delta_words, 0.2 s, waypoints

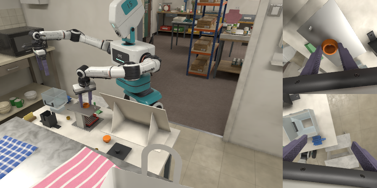R -718 532 1313, 0 100 0, -66 0 76, 128. L -365 663 1064, -14 97 20, -83 0 -55, 46. Base. Camera 810, 0 48 88, 100 0 0

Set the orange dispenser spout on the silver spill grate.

R right 0 L down 1 tipaway 0 open 10 B500500500
